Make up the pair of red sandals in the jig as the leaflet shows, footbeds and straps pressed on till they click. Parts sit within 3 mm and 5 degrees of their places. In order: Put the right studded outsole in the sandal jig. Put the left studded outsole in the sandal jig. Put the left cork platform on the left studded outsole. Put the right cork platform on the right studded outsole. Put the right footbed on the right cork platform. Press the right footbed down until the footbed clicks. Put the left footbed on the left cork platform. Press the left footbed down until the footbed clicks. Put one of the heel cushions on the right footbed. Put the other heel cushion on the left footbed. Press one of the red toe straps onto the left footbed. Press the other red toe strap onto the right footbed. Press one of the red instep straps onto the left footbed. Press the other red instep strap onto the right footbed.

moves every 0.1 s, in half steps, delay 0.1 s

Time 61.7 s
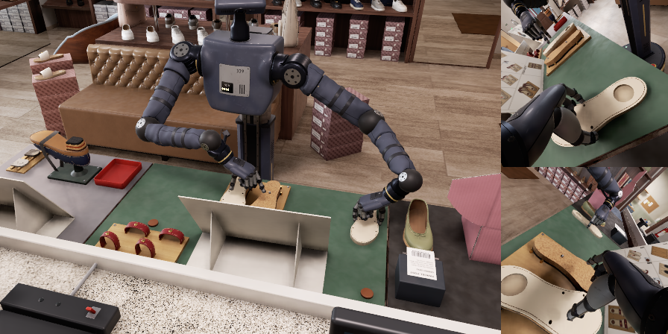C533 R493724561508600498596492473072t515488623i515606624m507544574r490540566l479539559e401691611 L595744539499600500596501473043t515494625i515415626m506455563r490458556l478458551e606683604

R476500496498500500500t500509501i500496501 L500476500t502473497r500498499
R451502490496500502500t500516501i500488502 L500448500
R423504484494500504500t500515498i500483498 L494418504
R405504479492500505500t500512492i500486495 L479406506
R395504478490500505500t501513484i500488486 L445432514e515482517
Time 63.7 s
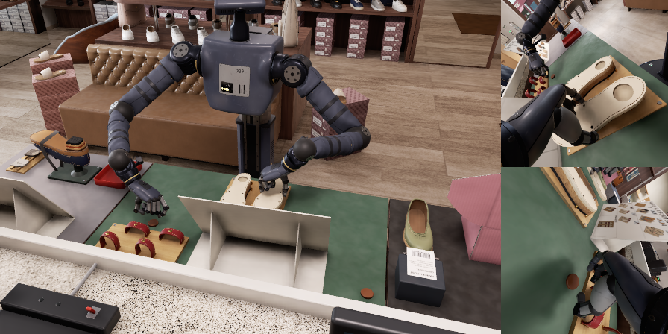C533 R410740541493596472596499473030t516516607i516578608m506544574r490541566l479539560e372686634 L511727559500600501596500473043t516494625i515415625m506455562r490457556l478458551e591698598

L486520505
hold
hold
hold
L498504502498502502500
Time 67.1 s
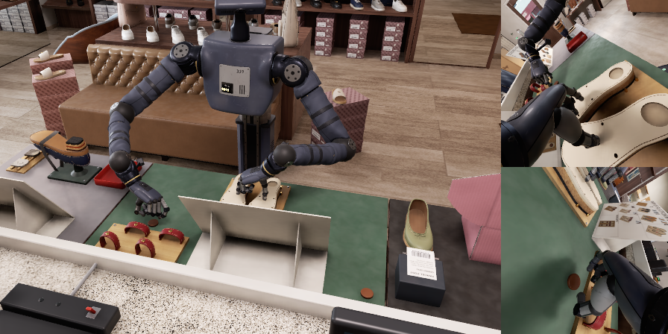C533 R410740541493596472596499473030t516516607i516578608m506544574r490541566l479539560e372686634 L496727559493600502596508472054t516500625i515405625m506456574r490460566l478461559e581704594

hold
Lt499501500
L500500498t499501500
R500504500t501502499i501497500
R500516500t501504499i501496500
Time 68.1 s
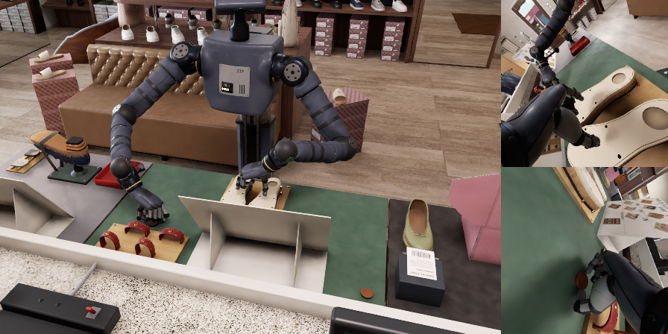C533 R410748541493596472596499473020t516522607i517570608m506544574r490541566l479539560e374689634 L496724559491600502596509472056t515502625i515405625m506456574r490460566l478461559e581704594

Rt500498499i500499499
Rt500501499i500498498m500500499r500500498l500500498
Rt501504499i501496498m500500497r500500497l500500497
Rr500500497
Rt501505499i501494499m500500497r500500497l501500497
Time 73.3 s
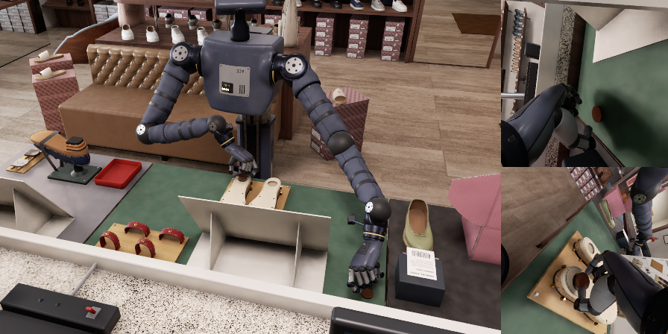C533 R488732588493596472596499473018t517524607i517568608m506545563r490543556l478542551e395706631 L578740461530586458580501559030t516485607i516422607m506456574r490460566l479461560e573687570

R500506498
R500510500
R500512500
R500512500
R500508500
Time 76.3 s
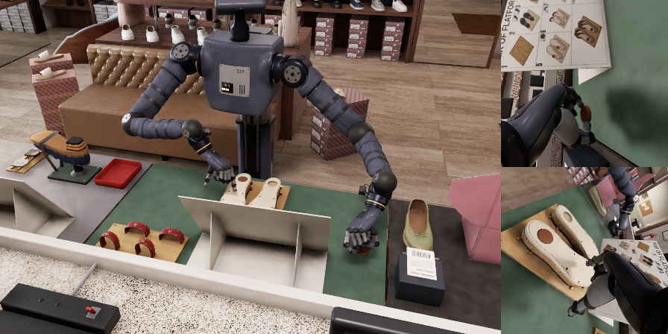C533 R465724560493596473596499473063t515493625i515601625m506543574r490540566l479539560e382691625 L580732496515585450595501530018t517477607i517432608m506456565r490458558l478459553e600692605

R428494416 L472486602502534500500
R428494414 L461490597502534500500i501506498m500499499l500500499
R428496414 L449494592500532502500
R428496414500500500500 L439496588500532502500
R428494416 L434498583502532500500
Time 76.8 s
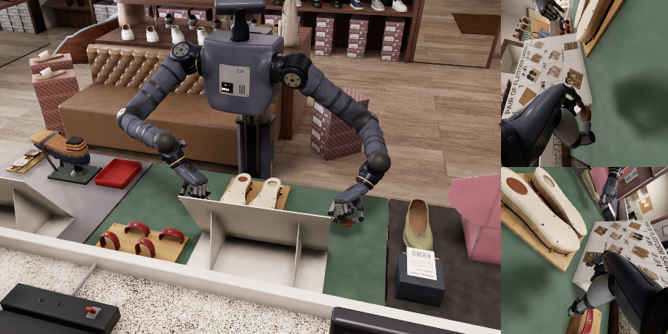C533 R445723537493596474596499472063t515494625i515600625m506543574r490540566l479539560e383684618 L569729522499585448600501500018t517476607i517432608m506455563r490457556l478458551e605693623

R430498419 L430498579502530500500
R441528431502500502500 L428500579502530502500
R458560451 L428500579500532502500
R478568474 L428500579500532500500
R492558493 L428498579500530500500
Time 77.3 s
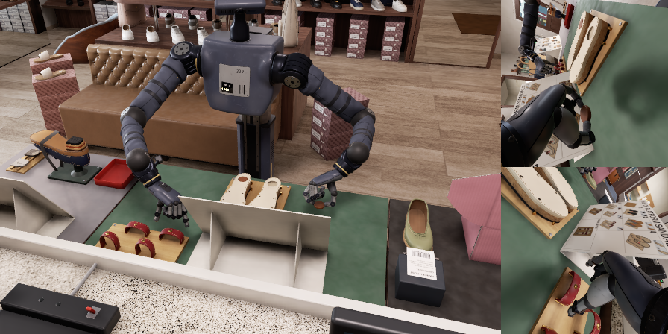C533 R430730519493597476596500472063t515494625i515600625m506543574r490540566l479539560e391683611 L549729544485585450596501472018t517476607i517432608m506455563r490457556l478458551e605694632

R500534500 L428498579500530502500
R500514502 L428498579502530502500
L428498579502530500500
L430498577502532500500
L430498577500532500500
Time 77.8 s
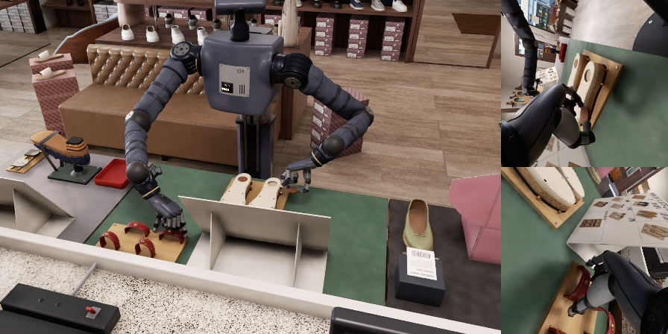C533 R430736519492597475596500472063t515494625i515600625m506543574r490540566l479539560e392684611 L528729566472586457584500446018t517476607i517432608m506455563r490457556l478458551e605693634

L430500573500528502500
L448510556502520502500
L470520532502514500500
L487518513
L498508504
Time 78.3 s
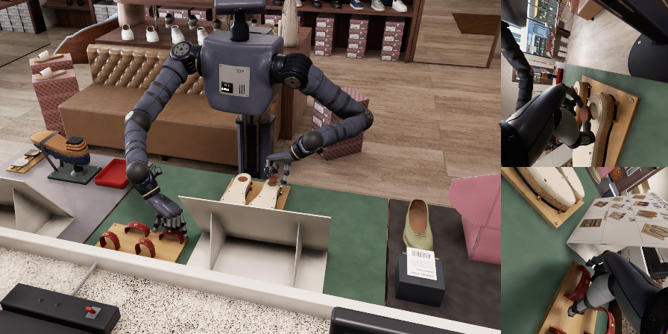C533 R430736519492597475596500472063t515494625i515600625m506543574r490540566l479539560e392684611 L515731580464586463572500430018t517476607i517432608m506455563r490457556l478458551e603695632

hold
hold
hold
Rt500499500i500501500
Rt500498499i500502499
Rt500496499i500504499
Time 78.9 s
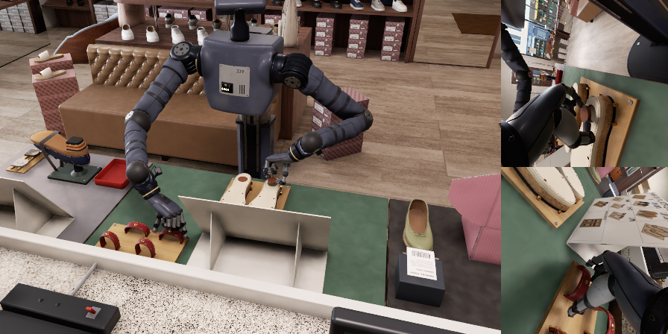C533 R430737519492597475596500472064t515492624i515600625m506543574r490540566l479539560e392684611 L515732580464586464572501430018t517476607i517432608m506455563r490457556l478458551e603695632

Rt500496499i500505498
Ri500506498
Rt500498499
hold
hold
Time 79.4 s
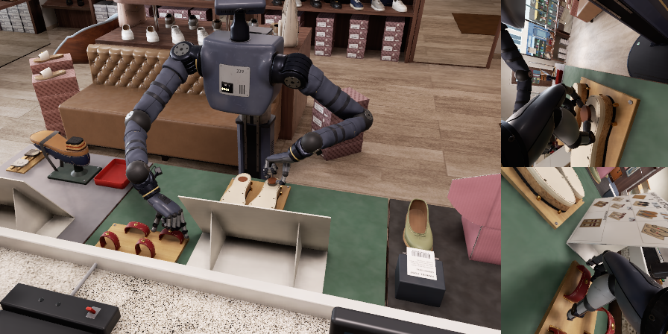C533 R430737519492597475596500472070t515489623i515604624m506543574r490540566l479539560e392684611 L515732580464586464572501430018t517476607i517432608m506455563r490457556l478458551e603695632

Rt500499500
Rt500505502i500499501 L498500500
Rt500510503i500495502m500500499r500500499l500500499 L496500502
Rt500505501i500496501m500501500r500500499l501500500 L496502502
Ri500499501r499500500 L498506502
Rr500500501 L500510500
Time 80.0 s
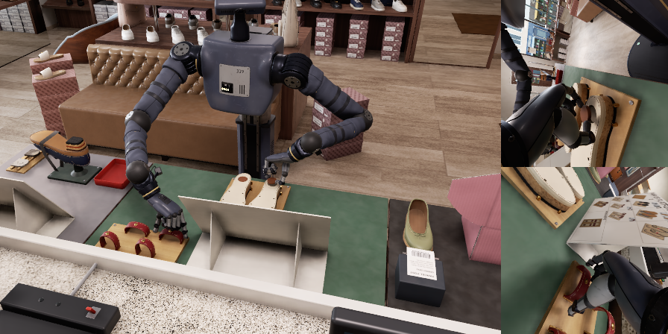C533 R430737519492597475596500472062t515495625i515600625m506544574r490540566l479539559e392684611 L514732581464586464572501430018t517476607i517432608m506455563r490457556l478458551e603696632

L500512500
Rm500499500 L500512500
hold
hold
R500514498t500502500 Lt499497499i501505498
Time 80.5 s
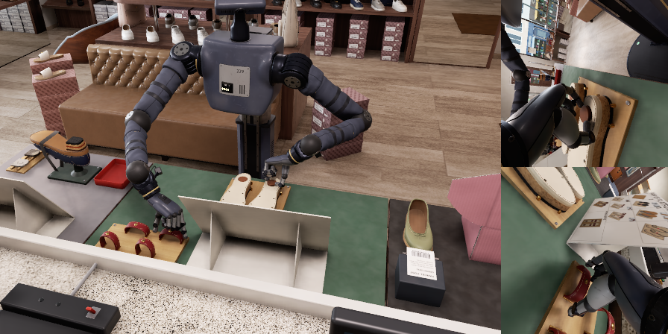C533 R430736519492597475596500472062t515494624i515599626m506543574r490540566l479539560e392684611 L514734581463586464572501430018t517476607i517432608m506455563r490457556l478458551e603696633

R502526496500500498500t500506500i500498500 Lt499499499i500502499
R502520498i500498500 Lt500501500i500499500
Rt500505500i500500499 Lt500502500i500498500
Rt500505500i500507498 Lt500503500i500497500
Rt500513501i500495501m500500499r500500499l500500499 Lt500505500i500496500
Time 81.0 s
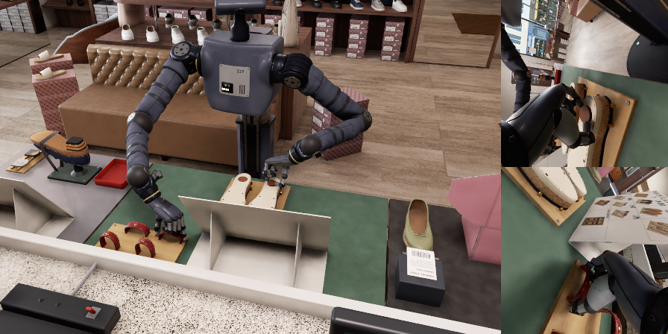C533 R430740519493597475596500472055t515499624i515595627m506543574r490540566l479539560e394686611 L514734581464586464572501430020t517478606i517430607m506455563r490457556l478458551e603696633

R500502500t501525500i501479502m500500497r500500497l500500497 Lt498506500i499493500m500501504r500502502l500501501
Rt502534497i502465500 Lt498505500i499493500m500501506r500501504l501502505
Rt502534497m500500497r500500497l501500497 Lt500503500i499494500m500500506r500501503l500501504
Rt502537497i501471500m500500497r500500497l501500497 Lt501500500i499499500m500500506r500503504l500501502
Ri501473500m500500497r500500497 Li500501500m500501506r500501506l501501505
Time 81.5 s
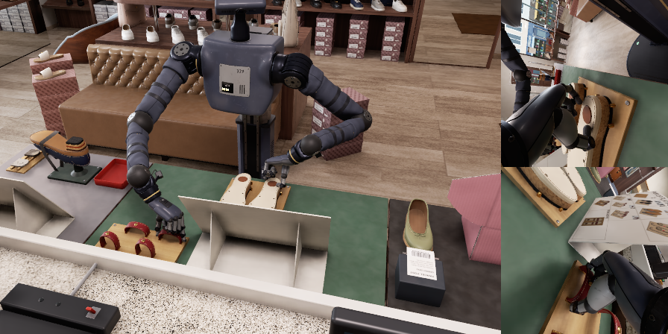C533 R431740518493597475596499472052t515499624i515590628m506543571r490540563l479539556e394686611 L514734581464586464572501430030t515484607i516421607m506455569r490459560l478460555e603696633

Ri501474500m500500497r500500497l500500498 Lt501495499i501506499m500501503r500500504l501501504
R496500502m500500497r500500497l500500498 L500496500t501491499i501509498m500500498r500499499l501500500
R496488502 L500478498t501500500i500500501m500500501r500500502l500500501
R496468500t503539496i502474500m500500497r500501498l500501498 L505460492i499496501r500500502
R494440500e478472498 L518456477506492494500
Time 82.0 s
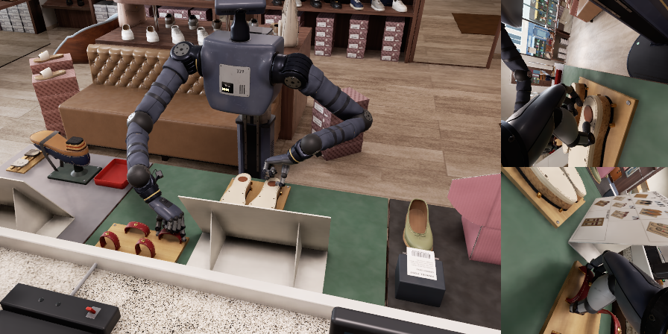C533 R431738519493597476596499472052t515500625i515590628m506543566r490540559l479539553e393685611 L514731580464586464572501430022t516479606i517427607m506456573r490460565l479461558e604695631

R502422502 L531462462513484487500
R525422510t503538497m500501498r499501499l500501499 L544476447517478483500
R555434520500500500500 L551488438521476484500
R580462532 L553494434523476486500
R594488537i501475500m500501500r500501499l500501500 L553494436521476486500
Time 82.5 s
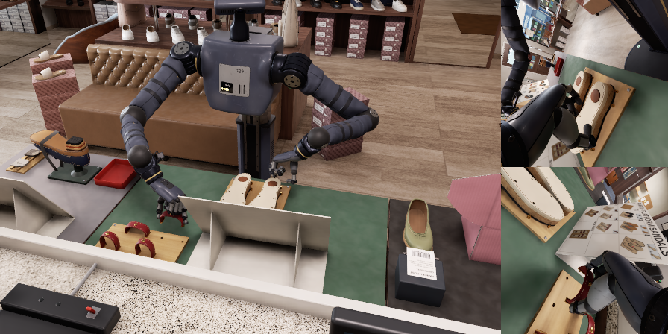C533 R438720522493597475596500472053t515499624i516589628m506544563r490541557l478541551e389680611 L525724568480594472583501444027t517482606i516423607m506457574r490460566l479461559e607689619

R601502540 L553494436521474486500
R603502542 L553496436523474486500
R601502542 L553496436525476488500
R599500539e529508486 L551494438523478490500
R601500540 L540496449519482491500
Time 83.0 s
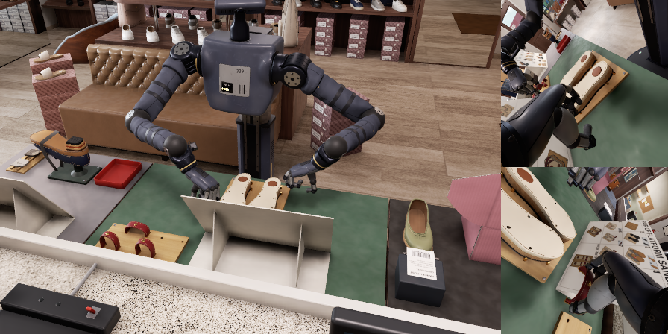C533 R465720533493597475596500472053t515499624i516589628m506545563r490542556l478542551e395684608 L541723551496600492593501464027t517482606i516423607m506457574r490460566l479461559e607682606

R601500542 L529498464512486495500
R601502542 L513498483506492496500
R601502542
R599502541
R593504539 L500500500
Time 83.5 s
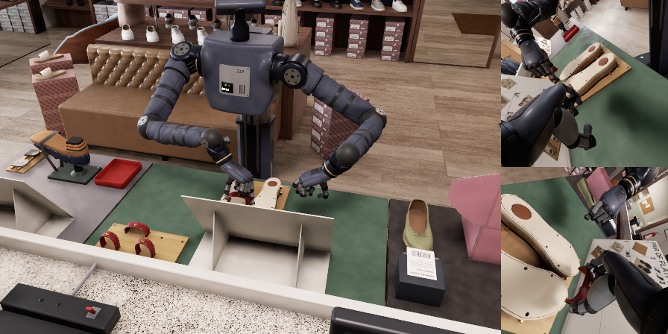C533 R493720544493597475596500472053t515499624i516589628m506545563r490542556l478542551e409687604 L546723545500600500596500472027t517482606i516423607m506457574r490460566l479461559e607681602

R566518527
R533530514
R510524505
Rt504539497i501476500r500501499
hold
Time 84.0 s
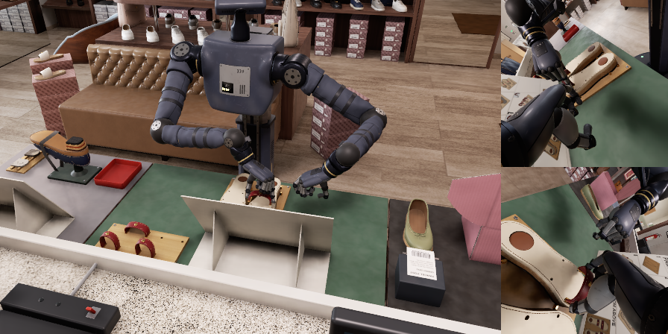C533 R505725549493597475596500472053t515499624i516589628m506545563r490542556l478542551e416690604 L546723545500600500596500472027t517482606i516423607m506457574r490460566l479461559e607681602

hold
R504502498502500500500e503488492
R508504497506502502500e507480486
R506504496e505482486
R500504498e497486492
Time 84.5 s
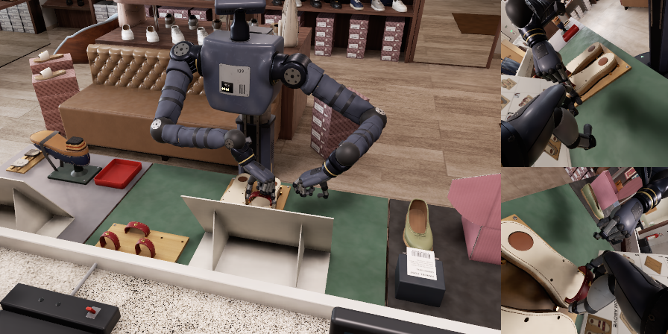C533 R506726549492597478596501471053t516499625i516589628m506545563r490543556l478542551e417687602 L546723545500600500596500472027t517482606i516423607m506457574r490460566l479461559e607681602

R498506500e494488494
R498508500e494488496
R500510500e494490496
R500512500e496492496
R500508500e496496498
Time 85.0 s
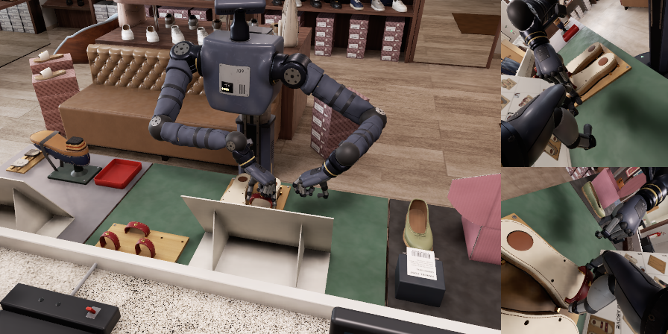C533 R506728548492597478596501471053t516499625i516589628m506545563r490543556l478542551e416684600 L546723545500600500596500472027t517482606i516423607m506457574r490460566l479461559e607681602

hold
Rt502540497
hold
R500502502
R500510502e500498500
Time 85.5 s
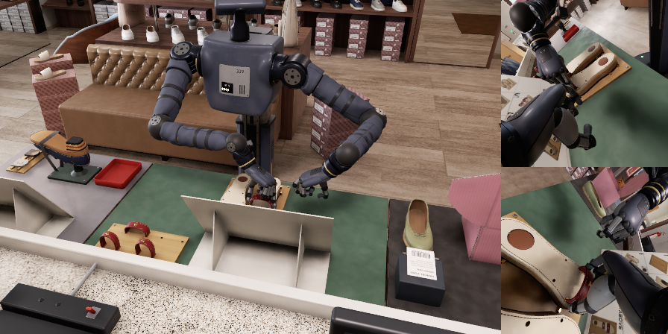C533 R506729548492597478596501471053t516499625i516589628m506545563r490543556l478542551e415684600 L546723545500600500596500472027t517482606i516423607m506457574r490460566l479461559e607681602

R500520500e498494498
R498528500e498494498
R498532500e498498500
Rt502540497i502474499
R496530498
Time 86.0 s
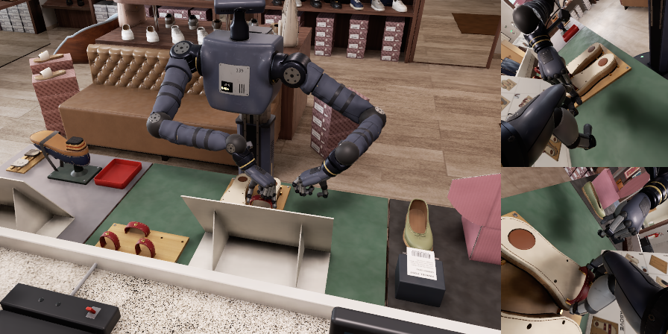C533 R506730549493597476596500471054t513498624i514588628m506545563r490543556l478542551e415681599 L546722545500600499596500472027t517482606i516423607m506457574r490460566l479461559e606681602

R496530498
hold
R496528498t502531500i502481500
R496516498t501510501i501494501
R498504498t500499500i500501500
R498502498i500502500
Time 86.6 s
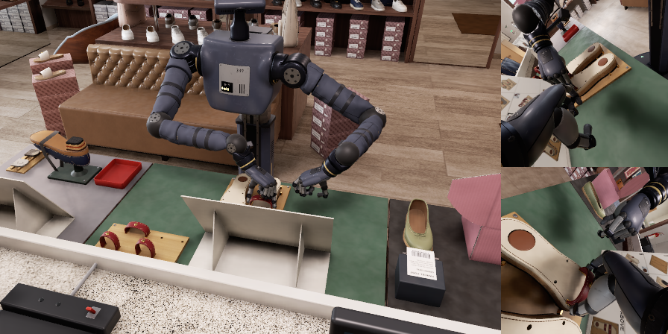C533 R506730549492597477596501471056t513495624i513587628m506545563r490543556l478542551e415681599 L546723545500600500596500472027t517482606i516423607m506457574r490460566l479461559e607681602

R498496500
R498476502
R494452500
R472440494
R447440488t501498500i501505499m500499505r500498504l501498502
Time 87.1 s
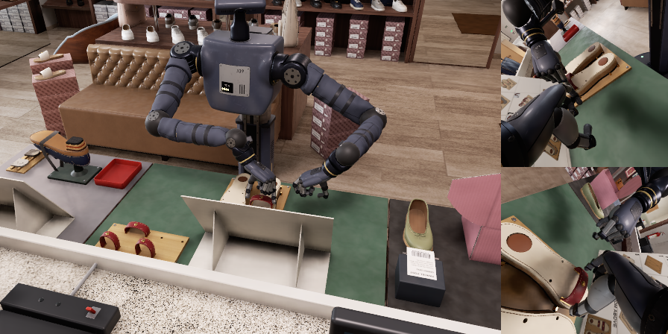C533 R504721548492597477596501471057t513495624i513589628m506545563r490543556l478542551e412677598 L546723545500600500596500472027t517482606i516423607m506457574r490460566l479461559e607681602

R417464484i501507499m500500506r500499504l500499503
R399490480t502498500i501509498m500500506r500498507l501498506
R391504480i501508498m500500505
R391506480498498500500i501506499m500499505r500500504l500500503e427490535
R393508480r500500502l500500502
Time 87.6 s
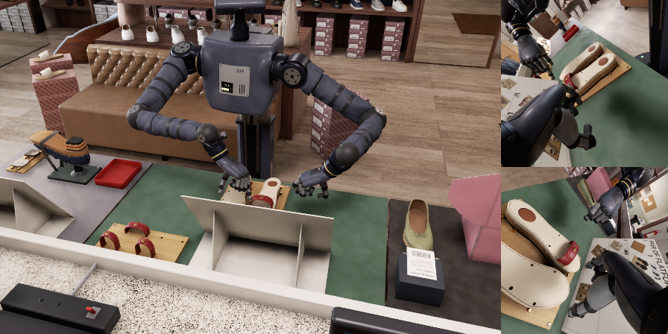C533 R478718543492597477596501472062t515493624i515596627m506544572r490541563l479539557e393674604 L546723545500600500596500472027t517482606i516423607m506457574r490460566l479461559e607681602

R393506478r500500502l500500502
R393506478i500502499m500500501
R391506478r500500501
R391506478500500500500
R393506480
